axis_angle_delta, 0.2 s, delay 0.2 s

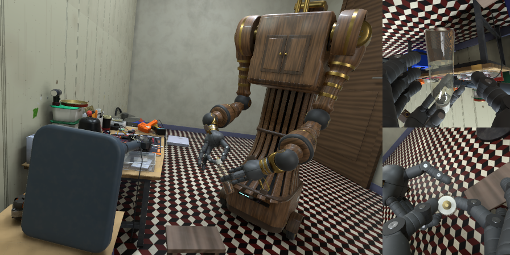R 433 -80 436, 53 65 -54, 41 -76 -50, 17, tips 0 -18 144, 23 78 145, 0 17 146, -23 79 145. L 441 -15 382, 8 -80 -59, 99 0 13, 69, tips 0 44 144, 23 -42 147, 0 -43 147, -23 -43 146. Camera 1212 332 731, -79 -58 -20, -61 78 15

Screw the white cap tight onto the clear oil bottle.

right position: 4.3 -4.1 2.4; rotation: -0.80 0.32 0.51 7.4; gripper: 0.2; thumb: 0.0 2.6 -1.4; index: 0.0 0.0 0.0; middle: 0.0 -4.0 -2.4; ring: 0.0 -0.2 0.1
left position: -1.9 5.8 5.4; rotation: 0.29 -0.14 -0.95 2.1; gripper: 7.0; thumb: 0.0 0.0 0.0; index: 0.0 0.0 -0.1; middle: 0.0 0.0 0.0; ring: 0.0 0.0 0.0
